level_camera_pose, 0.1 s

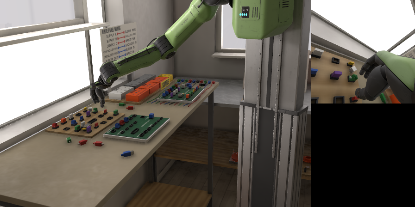R -282 481 1578, -1 97 25, -60 -21 77, 34, tips 14 22 124, 23 71 125, 6 71 125, -10 41 66. Base. Camera 545, -1 30 95, 100 4 0
R430620645499597525440479577034t500500500i500500500m500500500r500500500 B500500500

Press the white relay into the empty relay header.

R425620648504598521458483589034m500499500
